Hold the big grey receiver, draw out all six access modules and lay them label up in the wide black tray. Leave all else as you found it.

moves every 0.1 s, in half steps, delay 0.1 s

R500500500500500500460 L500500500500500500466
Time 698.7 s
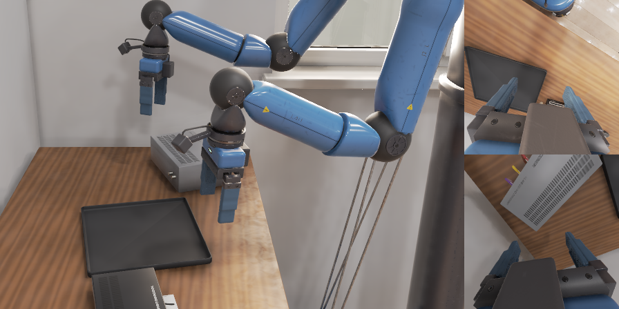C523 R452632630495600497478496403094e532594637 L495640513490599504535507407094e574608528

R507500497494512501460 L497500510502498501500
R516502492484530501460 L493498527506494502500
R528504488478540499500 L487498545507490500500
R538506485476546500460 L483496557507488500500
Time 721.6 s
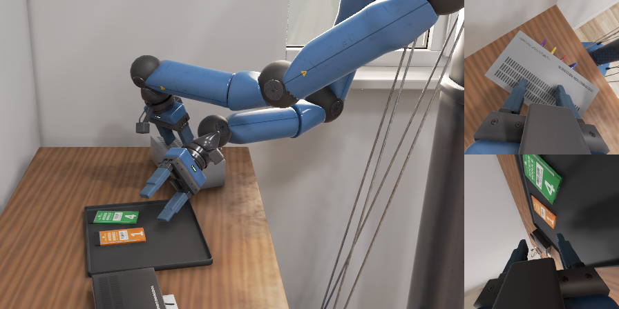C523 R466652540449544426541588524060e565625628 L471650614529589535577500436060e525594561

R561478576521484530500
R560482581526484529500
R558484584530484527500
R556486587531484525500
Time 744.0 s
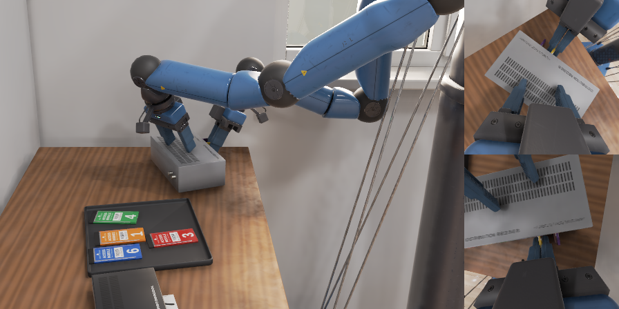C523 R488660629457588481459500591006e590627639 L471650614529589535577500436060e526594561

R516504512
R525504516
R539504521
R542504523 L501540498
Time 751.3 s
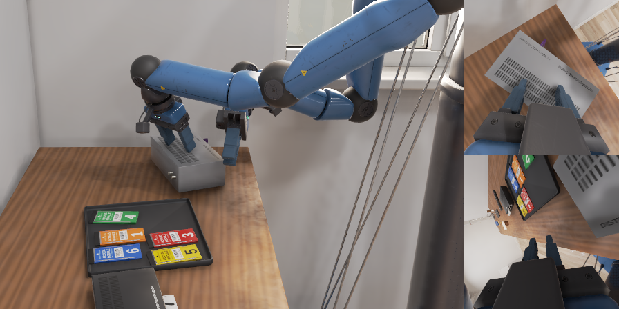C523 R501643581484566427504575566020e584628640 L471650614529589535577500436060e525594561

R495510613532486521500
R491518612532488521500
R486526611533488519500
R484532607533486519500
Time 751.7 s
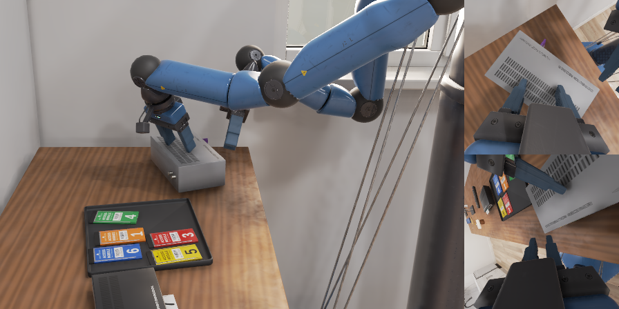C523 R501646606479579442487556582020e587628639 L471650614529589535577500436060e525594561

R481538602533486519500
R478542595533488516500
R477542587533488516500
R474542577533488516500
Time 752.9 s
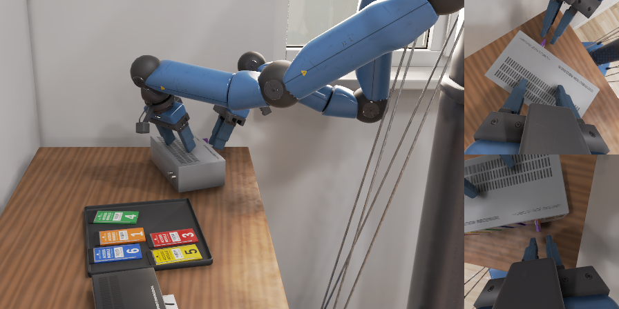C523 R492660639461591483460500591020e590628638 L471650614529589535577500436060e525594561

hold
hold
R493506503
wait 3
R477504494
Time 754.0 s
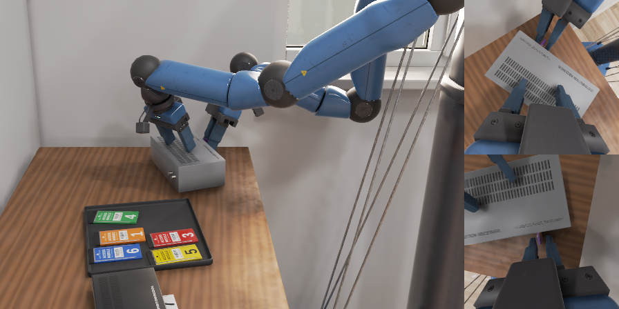C523 R486660636461591483460500592020e584628639 L471650614529589535577500436060e526594561

R488504499
hold
hold
hold
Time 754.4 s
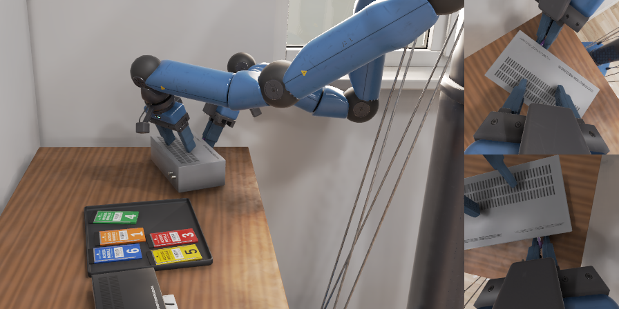C523 R485660636461590482459501591004e584628639 L471650614529589535577500436060e525593561

R492506504501500498500
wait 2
R501506506
R507506507
R516504512
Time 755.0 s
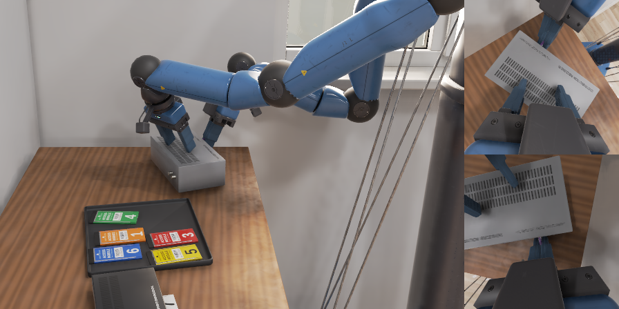C523 R485660636461590482459500591004e584628639 L471650614530589536577500436060e526594561

R527504517
R539504521 L500540497
R542504523
R547506527 L501540498
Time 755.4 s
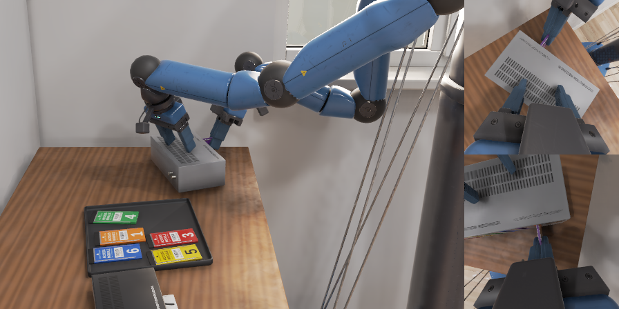C523 R493660639461591483459500591004e592627638 L471650614529589535577500436060e525593561

R553504529
R548496525
R540486516498500496500 L500538500
R534470497489504492500 L500528500
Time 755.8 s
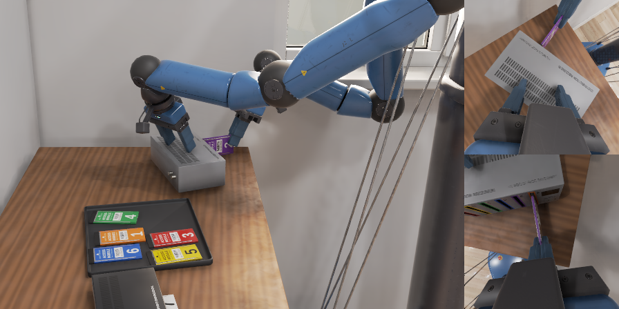C523 R505659644462591482459501591004e601626634 L471650614529589535577500436060e525593561

R529456474479508485500 L500514500500500500534
R524446453471508482500 L496494499
R521440436468510482500 L492472497
R512440418466512485500 L489446495504500508500
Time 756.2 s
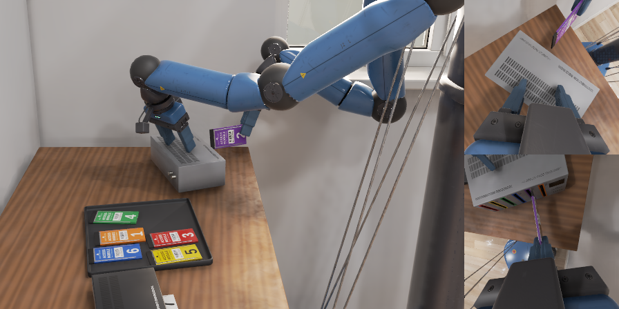C523 R511648637470590469466520592004e600626635 L470649614530589535577500436060e526594561

R502448405465512487500 L487430493508500516500
R488462397463512486500 L484424491512500518500
R474474392463514486500 L480422490513500519500
R462488391465518484500 L479428492515500521500
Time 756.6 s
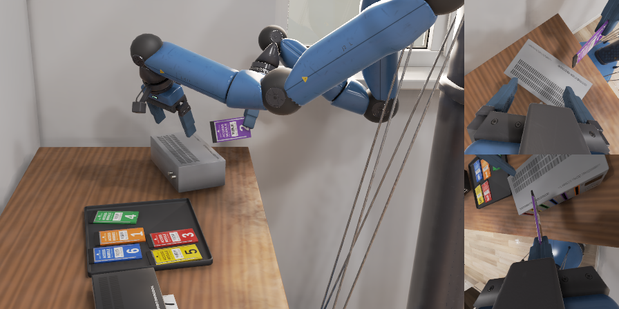C523 R511638617475583450478545586004e595627639 L467633613519589541576513436094e528598558

R456496394465518484500 L479438495515502521500
R454502396466518483500 L485454497512502518500
R451508398467518481500 L492468497508500513500
R449512399467520481500 L498484499505500506500
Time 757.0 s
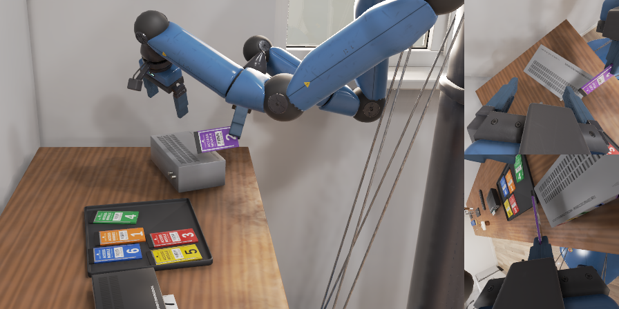C523 R501638594477572434497567574004e586628640 L463620612506587550572530438094e529599556

R447516403467520481500
R446520404467520481500
R445522406470520481500
R443524407470520481500
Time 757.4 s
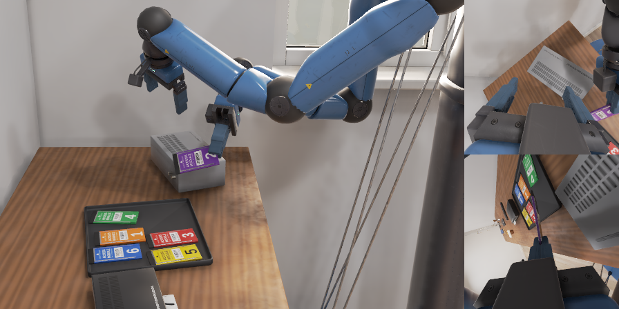C523 R490642573476558422518582555004e577628638 L463619611505586551572532438094e529600555

R445526409471518479500
R451528418472518480500
R456526431474518481500 L500500500
R468524452477516481500
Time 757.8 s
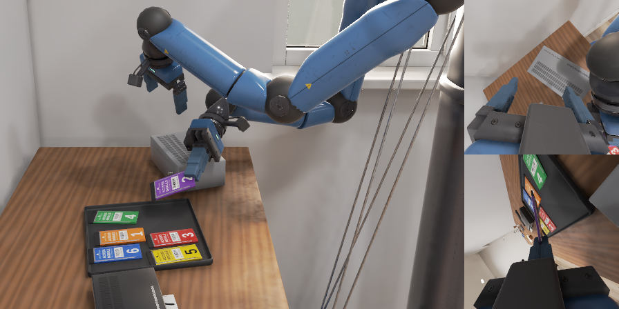C523 R478648554473544414537587534004e567626633 L463619611505586551572532438094e529600555

R479520470478514482500
R491512486485508489500
hold
hold
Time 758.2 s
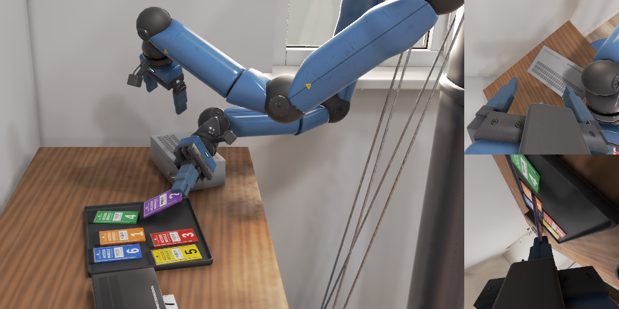C523 R474651548471536411548586519004e565626632 L463619612505586551572532438094e529600555

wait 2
R501500498
R505498496
R508496496
R506496499
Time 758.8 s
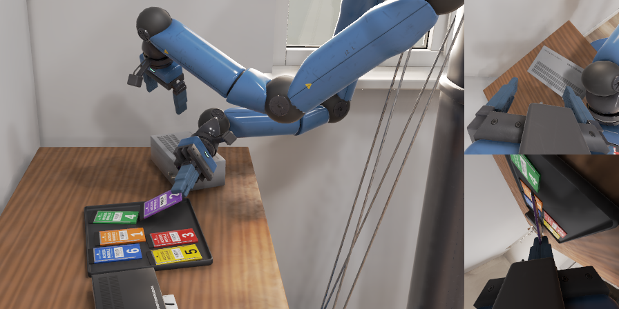C523 R475651548471536411548586519004e565626632 L463619611505586551572532438094e529600555

hold
hold
hold
R499514502
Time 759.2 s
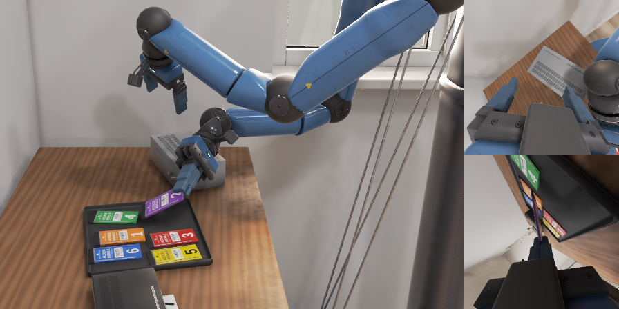C523 R475651548471536411548586519004e566626632 L463619612505586551572532438094e529600555

R499526502500500500540
R499520502500500500540
R499506502500500500540
R502500501500500500540
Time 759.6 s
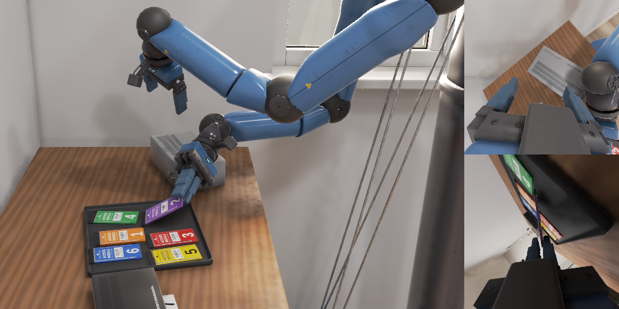C523 R475654548471536411548586519025e565626632 L463619611505586551572532438094e529600555

R502498501500500500540
R500498500500500500532
hold
hold
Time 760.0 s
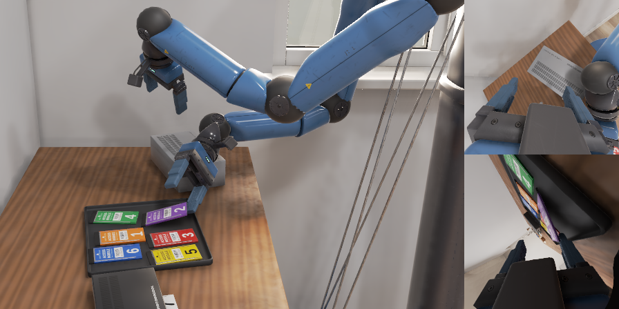C523 R475654548471536411548586519072e565626632 L463619612505586551572532438094e529600555

hold
hold
R510496500501500478500
R519490501501500461523
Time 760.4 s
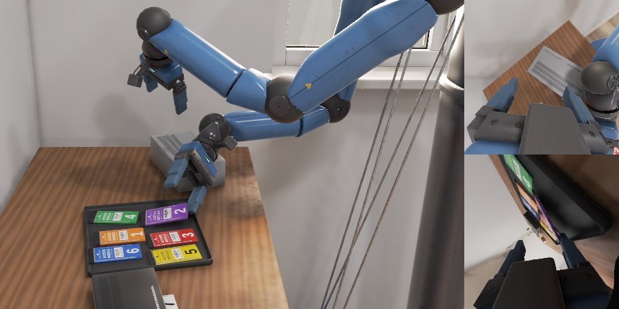C523 R476654548474538411554582519072e565626632 L463619612505586551572532438094e529600555

R518480516501500471500
R513472529
R513466537
R513464537
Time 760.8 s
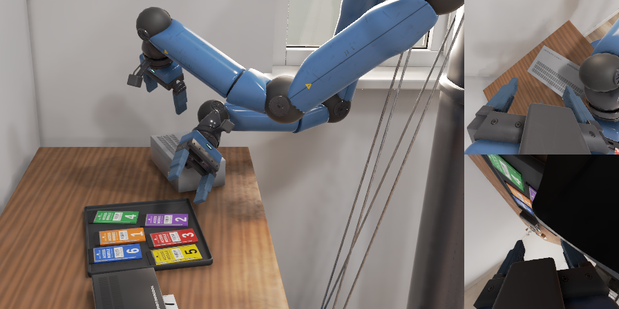C523 R479648554479542412564575520088e567626633 L463619611505586551572532438094e529600555

R511468533
R510472524
R506480516
R503488510
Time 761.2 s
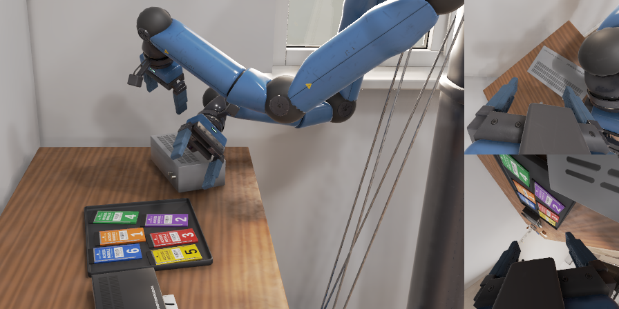C523 R481642560479542412564575520094e570627635 L463619612505586551572532438094e529600555

R501492506
hold
hold
hold
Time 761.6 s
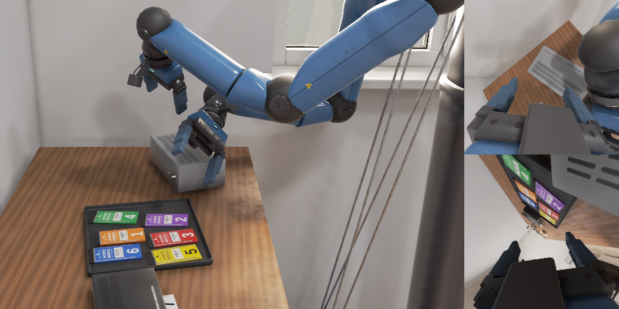C523 R481641560479542412564575520094e570627635 L463619612505586551572532438094e529600555

hold
hold
hold
hold
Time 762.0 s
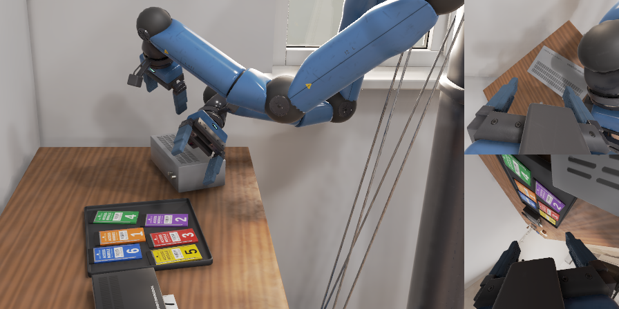C523 R481641560479542412564575520094e570627635 L463619611505586551572532438094e529600555

hold
hold
hold
hold
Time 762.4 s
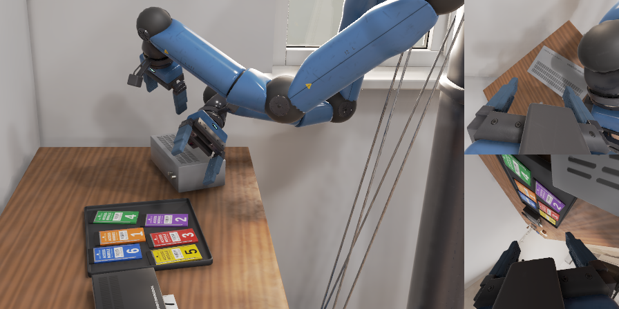C523 R481641560479542412564575520094e570627635 L463619612505586551572532438094e529600555

done
